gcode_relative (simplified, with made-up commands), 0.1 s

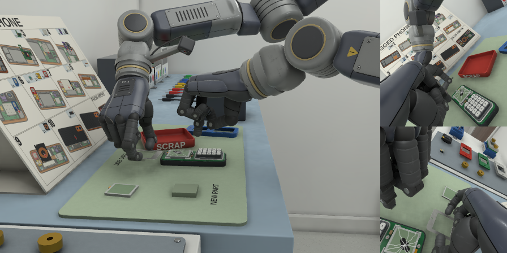R 533 11 25, -18 1 -98, 6 100 0, 23, tips 16 20 107, 17 72 108, 6 45 63, -10 43 56, -22 42 50. L 443 -6 72, 40 -16 -90, -84 33 -43, 0, tips 21 -44 80, 18 -47 124, 6 -43 75, -10 -40 66, -22 -39 60. Base. Camera 334 584 243, 20 -94 -26, -98 -20 -2

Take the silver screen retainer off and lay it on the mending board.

T1 G91 G1 X2.1 Y2.1 Z-2.8 A0.0 B-0.1 C-0.4 S7.8
T2 G91 G1 X4.0 Y8.0 Z-0.5 A0.2 B1.4 C-3.6 S0.0
